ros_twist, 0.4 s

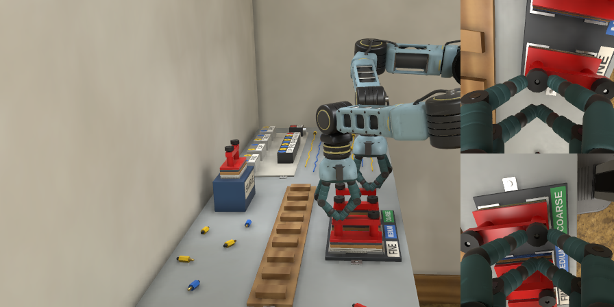R 354 38 102, 0 0 -100, -99 13 0, 19, tips 17 -18 130, 19 18 131, -19 5 127, -19 -5 127. L 430 258 102, 0 0 -100, -99 -13 0, 19, tips 19 18 130, 19 -18 130, -19 -5 126, -19 5 126. Base. Camera 387 1659 596, 19 -95 -24, -98 -18 -6

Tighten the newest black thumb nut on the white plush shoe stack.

right_twist: {linear: {x: 0.002, y: 0.000, z: 0.000}, angular: {x: 0.00, y: 0.00, z: -0.16}}
right_gripper: {position: 0.004}
right_thumb: {thumb_x: 0.000, thumb_y: 0.000, thumb_z: 0.000}
right_index: {index_x: 0.000, index_y: 0.000, index_z: 0.000}
right_middle: {middle_x: 0.000, middle_y: 0.000, middle_z: 0.000}
right_ring: {ring_x: 0.000, ring_y: 0.000, ring_z: 0.000}
left_twist: {linear: {x: 0.025, y: -0.008, z: -0.001}, angular: {x: 0.00, y: 0.00, z: -1.44}}
left_gripper: {position: 0.001}
left_thumb: {thumb_x: 0.000, thumb_y: 0.000, thumb_z: 0.000}
left_index: {index_x: 0.003, index_y: 0.001, index_z: -0.002}
left_middle: {middle_x: 0.000, middle_y: 0.001, middle_z: -0.003}
left_ring: {ring_x: 0.000, ring_y: 0.000, ring_z: 0.000}
cmd_vel: {linear: {x: 0.000, y: 0.000}, angular: {z: 0.000}}
